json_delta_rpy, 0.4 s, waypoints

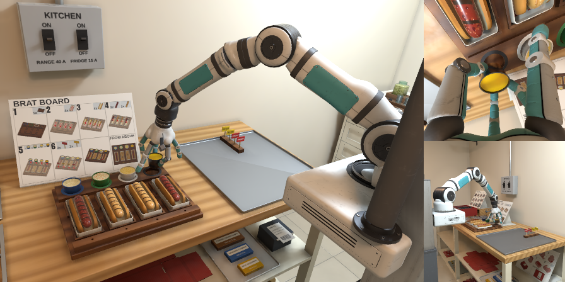R 685 334 86, 19 10 -98, 95 23 21, 51, tips 0 -33 147, 97 -32 142, 21 27 147, -20 27 147, -94 -30 143. Base. Camera -286 756 688, 74 -51 -44, -53 -84 9

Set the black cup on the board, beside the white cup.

{"arm": {"position": {"x": -3.0, "y": 11.5, "z": -9.0}, "rotation": {"roll": 0.1, "pitch": -0.2, "yaw": 0.7}, "grip": 0.23, "thumb": {"thumb_x": 0.0, "thumb_y": 7.8, "thumb_z": -2.6}, "index": {"index_x": 4.5, "index_y": -1.6, "index_z": -3.7}, "middle": {"middle_x": -4.3, "middle_y": -6.0, "middle_z": -2.1}, "ring": {"ring_x": 3.5, "ring_y": -4.0, "ring_z": -2.4}, "little": {"little_x": -0.2, "little_y": -0.3, "little_z": -0.1}}}
